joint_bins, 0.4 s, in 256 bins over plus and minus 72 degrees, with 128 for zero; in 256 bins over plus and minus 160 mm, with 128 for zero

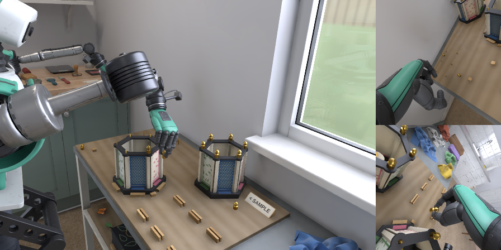R joints 119 13 -118 87 100 -106 141, 481 -98 187, -19 -3 -98, 17 -98 -1, 2, tips 15 34 124, 17 57 126, 7 45 63, -10 42 56, -22 42 51. L joints 123 93 -107 104 103 -64 -21, 469 423 239, -1 1 -100, -87 49 1, 22, tips 17 -21 106, 17 -73 108, 6 -43 74, -10 -40 66, -21 -39 60. Torso joints 232. Base. Camera 119 -873 637, 46 80 -38, 87 -48 4

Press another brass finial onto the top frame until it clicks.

140 120 133 139 146 124 144 0 128 128 128 128 128 128 128 128 128 128 128 128 128 128 128 128 128 128 128 128 128 128 59 128 128 128 128 128 128 128 128 128 128 128 128 128 128 128 129 128 128 128
